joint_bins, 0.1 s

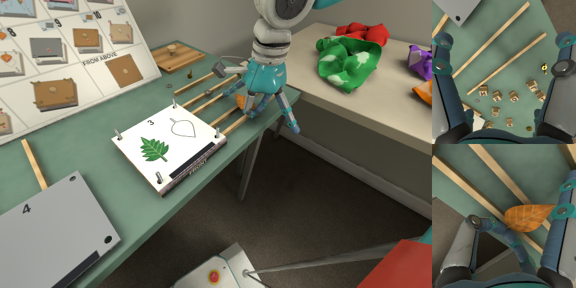R joints 51 61 -76 113 -114 72 -41, 368 -277 810, 0 0 -100, 28 -96 0, 0, tips 0 -5 111, 94 0 111, 0 6 112, -96 0 109. L joints 74 90 -93 138 -100 65 -95, 295 343 929, 0 0 -100, -94 -35 0, 126, tips 0 86 115, 85 0 115, 0 -86 115, -86 0 115. Torso joints 485. Base. Head -30 50. Camera 143 -39 1074, 56 -32 -77, -50 -87 0

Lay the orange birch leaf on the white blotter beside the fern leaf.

128 128 128 128 128 128 128 0 128 129 127 127 128 129 128 127 128 128 128 128 128 128 128 128 128 128 128 255 128 128 128 128 128 128 128 128 128 128 128 128 128 128 128 128 128 128
